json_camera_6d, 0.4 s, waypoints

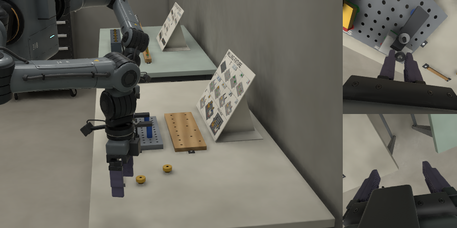R -120 168 1238, 2 93 36, -14 35 -92, 94. L -164 3 1892, -4 95 30, 52 28 -81, 23. Base. Camera 793, -2 -93 -35
{"right": {"position": [-0.120, 0.168, 1.238], "rotation": [0.990, 0.031, -0.138, -0.140, 0.355, -0.924], "gripper": 0.094}, "left": {"position": [-0.164, 0.003, 1.892], "rotation": [0.853, -0.120, 0.508, 0.521, 0.276, -0.808], "gripper": 0.023}, "base": [0.000, 0.000, 0.000]}

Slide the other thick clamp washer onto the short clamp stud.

{"right": {"position": [-0.120, 0.168, 1.238], "rotation": [0.990, 0.032, -0.138, -0.140, 0.354, -0.925], "gripper": 0.094}, "left": {"position": [-0.156, -0.054, 2.034], "rotation": [0.990, -0.062, 0.127, 0.141, 0.346, -0.927], "gripper": 0.000}, "base": [0.000, 0.000, 0.000]}
